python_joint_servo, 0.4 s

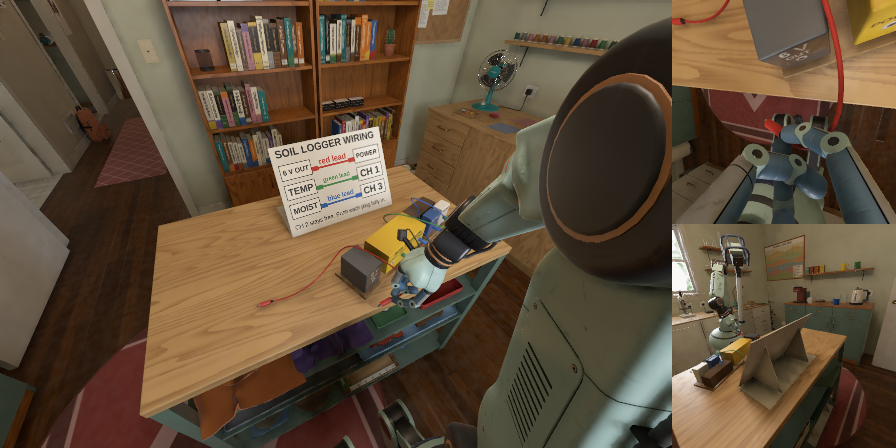R joints 43 -3 135 41 52 52, 269 -119 896, 22 34 -91, -52 -75 -41, 12, tips 0 29 102, 6 2 144, -7 3 144. Torso joints 155. Base. Camera 54 167 1413, 65 -38 -66, -51 -86 0
arm.servo_j([0.744, -0.045, 2.352, 0.718, 0.909, 0.914])
arm.gripper.move(0.012)
arm.move_thumb(0.000, 0.029, 0.102)
arm.move_index(0.006, 0.002, 0.144)
arm.move_middle(-0.007, 0.003, 0.144)
torso.move(0.155)
base.move(0.000, 0.000, 0.000)

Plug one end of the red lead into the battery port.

arm.servo_j([0.754, -0.059, 2.429, 0.841, 0.766, 1.067])
arm.gripper.move(0.009)
arm.move_thumb(0.000, 0.028, 0.102)
arm.move_index(-0.005, 0.001, 0.139)
arm.move_middle(0.003, 0.001, 0.139)
